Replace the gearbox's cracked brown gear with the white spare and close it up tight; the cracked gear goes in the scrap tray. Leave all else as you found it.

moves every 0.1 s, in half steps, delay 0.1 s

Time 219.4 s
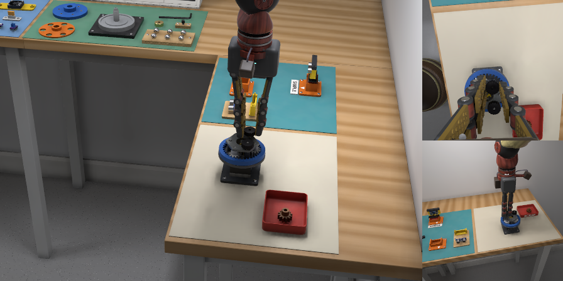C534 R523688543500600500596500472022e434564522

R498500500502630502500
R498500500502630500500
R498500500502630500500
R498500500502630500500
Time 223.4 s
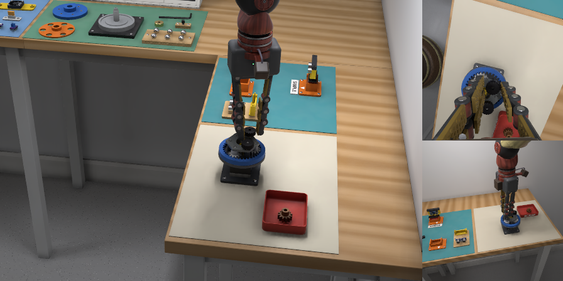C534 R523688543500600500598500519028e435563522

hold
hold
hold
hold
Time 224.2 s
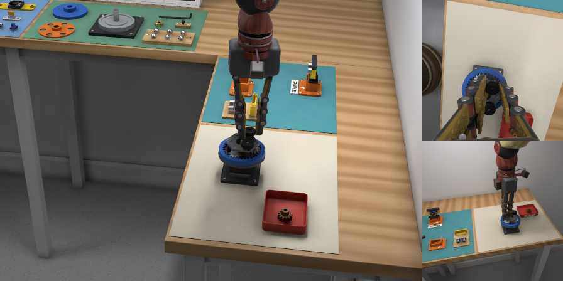C534 R523688544500600500600500493022e435563522

R494496497502630502500
R494496497502628500500
R494496499500628502500
R496496499500628502500
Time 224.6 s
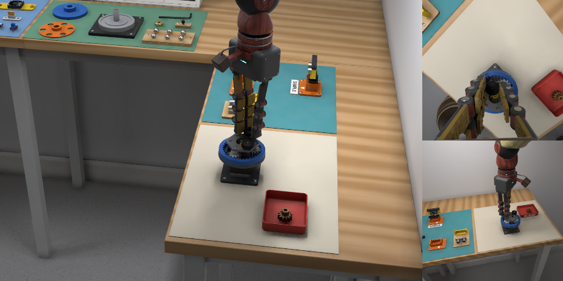C534 R523688544501600500557500418022e435563522

R496496499502628502500
R496496499502628500500
R496496499502630500500
R496496499502630500500
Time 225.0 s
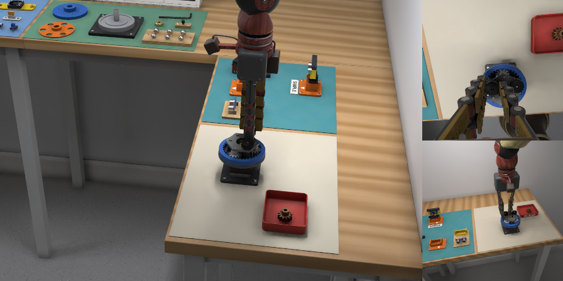C534 R523688543500600500471500404022e435563522

R496496499502628500500
R496496499502628500500
R496496499502628500500
R496496499502628500500
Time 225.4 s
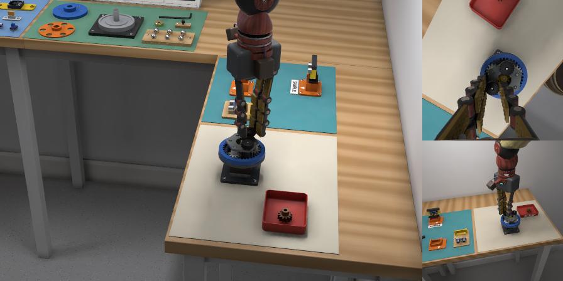C534 R523688543500600500407500463022e435563522

R498496500502628500500
R498496500500622502510
R498496500500580500506
R498496498500532500500
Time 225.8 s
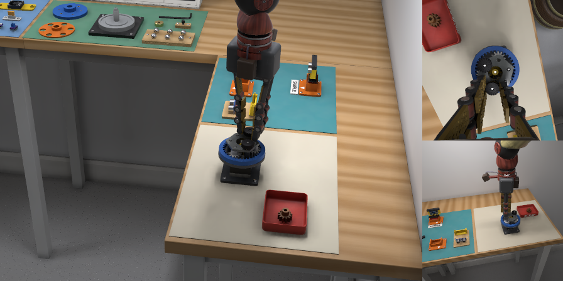C534 R523688544500600500412500548022e435563522

hold
hold
hold
R496496499502492500500
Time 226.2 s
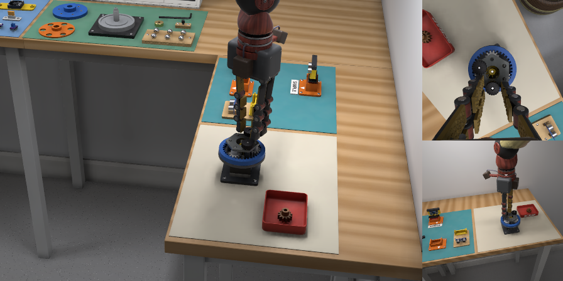C534 R523688544500600500420500560028e435563522

R496496499500452500500
R496496497500406498500
R496496497500378498500
R496496497500374500500
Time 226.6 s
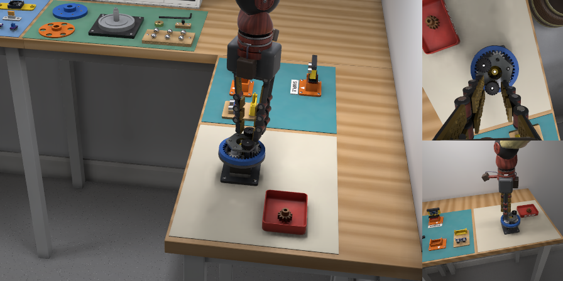C534 R523688544500600500405500532028e435563522

R498496498500374500500
R498496498500374500500
R498496498500372498500
R496496497500372498500
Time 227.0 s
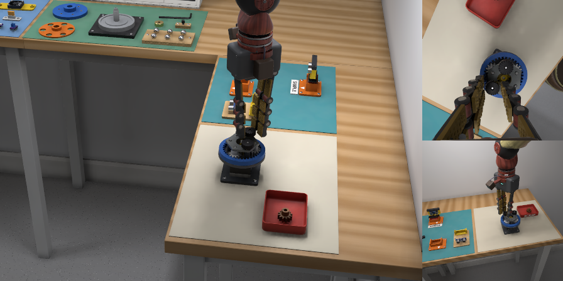C534 R523688544500600500415500447028e435563522

R496496499500374500500
R496496497500374500500
R498496500500374500500
R498496498500372498500
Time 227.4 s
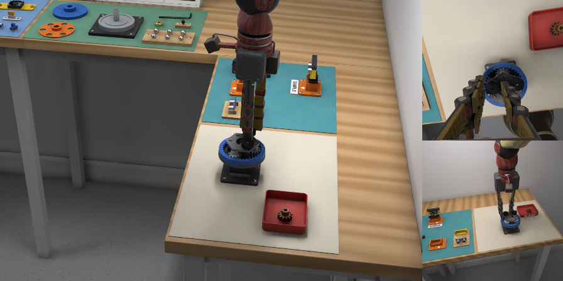C534 R523688544500600500487500401028e435563522

R496496497500372498500
R496496497500374498500
R496496497500374500500
R498496500498374500500
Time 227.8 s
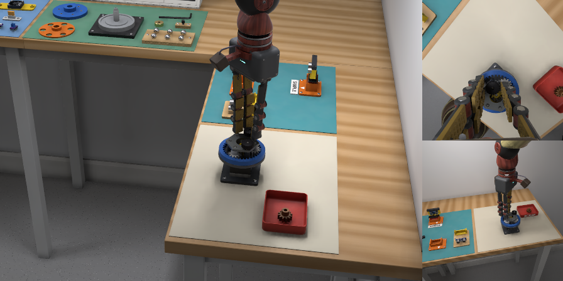C534 R523688544500600501569500428028e435563522

R498496498500374498500
R498496500500380498487
R496496497500416498500
R496496499500458500500
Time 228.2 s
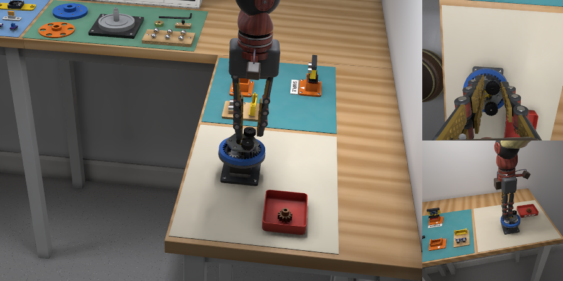C534 R523688544500600500600500506028e435563522

R496496497500486500500
hold
hold
hold
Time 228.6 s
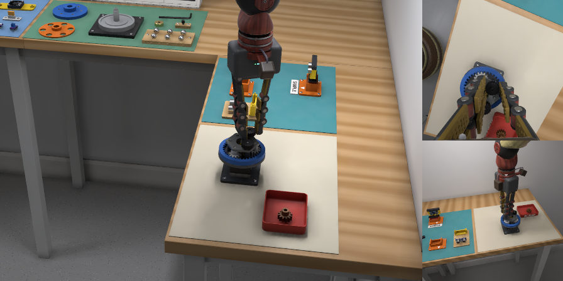C534 R523688544500600500597500525022e435563522

hold
R496496497500550500500
R496496497500600500504
R496496497500628502500
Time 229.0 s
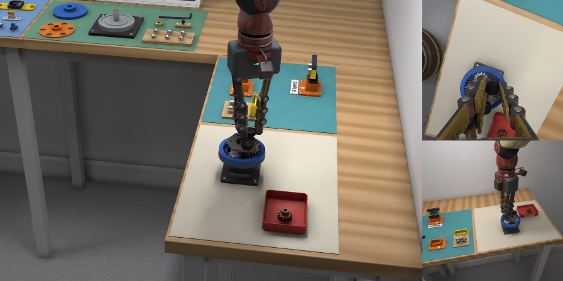C534 R523688544500600500599500515022e435563522

R496496497500628502500
R494496497502628500500
R494496497502628500500
R494496497502630502500
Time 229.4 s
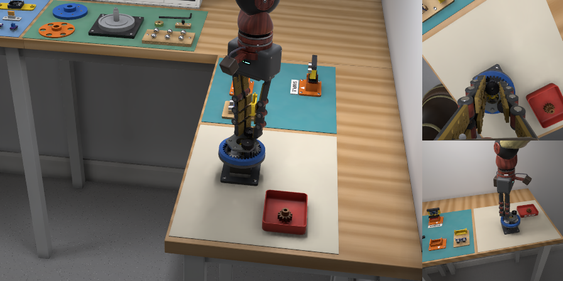C534 R523688544500600500574500433022e435563522

R496496499502630502500
R496496499502628502500
R496496499502628502500
R496496499502628500500
